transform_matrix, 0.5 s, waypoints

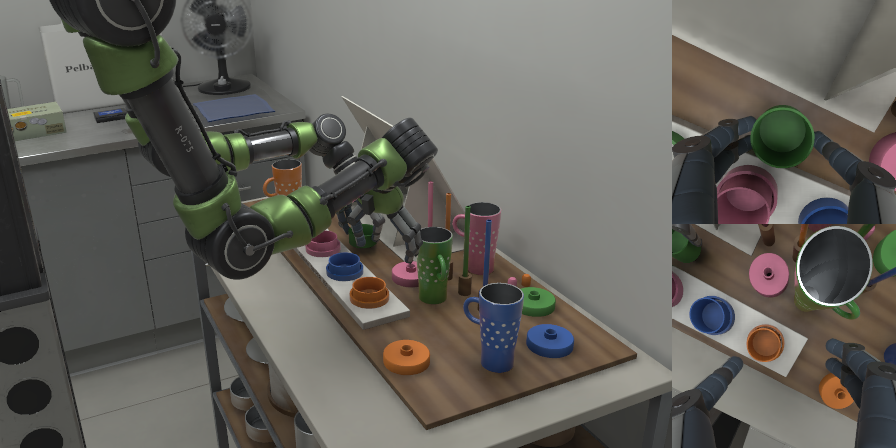R 528 -39 1054, 17 11 -98, 55 -84 0, 90, tips 0 -54 145, 12 53 147, -12 53 147. L 605 224 954, 16 6 -99, 34 -94 0, 58, tips 0 37 145, 12 -37 147, -12 -38 146. Base. Camera -38 -1155 1698, 35 83 -43, 91 -40 -4
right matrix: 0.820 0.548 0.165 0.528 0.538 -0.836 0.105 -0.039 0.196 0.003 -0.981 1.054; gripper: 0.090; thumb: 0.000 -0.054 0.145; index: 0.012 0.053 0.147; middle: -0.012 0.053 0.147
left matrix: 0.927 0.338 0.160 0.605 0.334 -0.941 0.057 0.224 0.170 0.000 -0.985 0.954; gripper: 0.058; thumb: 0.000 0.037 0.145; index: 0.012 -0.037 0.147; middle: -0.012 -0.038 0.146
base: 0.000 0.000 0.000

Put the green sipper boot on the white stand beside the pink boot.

right matrix: 0.763 0.486 0.426 0.625 0.421 -0.874 0.242 -0.037 0.490 -0.005 -0.872 1.090; gripper: 0.092; thumb: 0.000 -0.055 0.145; index: 0.012 0.054 0.147; middle: -0.012 0.054 0.147
left matrix: 0.927 0.341 0.157 0.531 0.336 -0.940 0.057 0.331 0.167 0.000 -0.986 0.993; gripper: 0.043; thumb: 0.000 0.025 0.143; index: 0.012 -0.027 0.145; middle: -0.012 -0.028 0.145
